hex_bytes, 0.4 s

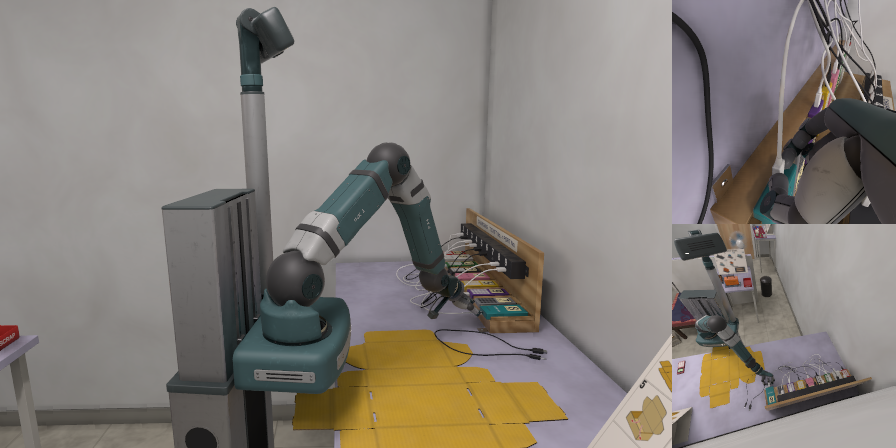R 404 534 1266, 80 60 -4, 0 7 100, 2, tips 18 34 106, 20 57 109, 6 45 62. Base. Camera 580, -1 20 98, 100 3 0

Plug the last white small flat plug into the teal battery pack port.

7F57FD811800800800FFF8018287EC80D7DC7E6800800800800800800
